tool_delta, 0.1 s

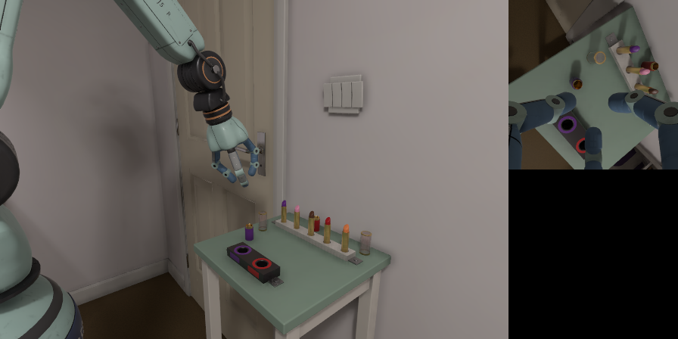R -30 178 653, 30 93 23, 89 -18 -41, 37, tips 0 -28 145, 22 13 145, -22 13 145. Camera 344, 0 24 97, 100 1 0

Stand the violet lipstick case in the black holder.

R496499525502496499482t500505499i495497498m505497498
